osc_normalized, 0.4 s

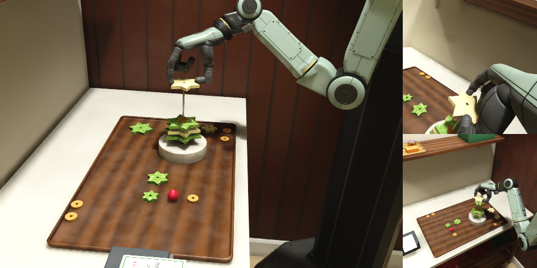R 404 -374 222, 34 4 -94, 74 -63 24, 32, tips 22 22 129, 28 93 151, 8 52 90, -14 48 79. Base. Camera 1125 385 624, -64 -61 -47, -70 71 4

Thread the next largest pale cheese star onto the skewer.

[-0.003, 0.001, -0.298, 0.015, -0.005, 0.002, 0.51, 0.000, 0.000, 0.000, 0.000, 0.000, 0.000, 0.000, 0.000, 0.000, 0.000, 0.000, 0.000, 0.000, 0.000, 0.000]
